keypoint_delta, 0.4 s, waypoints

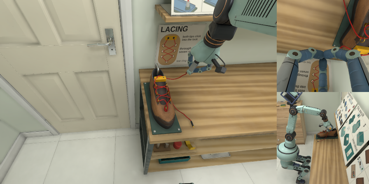R 233 313 432, -3 96 28, -96 -10 25, 3, tips 0 -5 135, 7 5 135, -13 7 133. Base. Head -5 46. Camera 1305, 0 72 70, 100 0 0

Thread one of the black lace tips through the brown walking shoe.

R519500492496501494506501497t500507495i491494493m508495495 B500500500 E499500
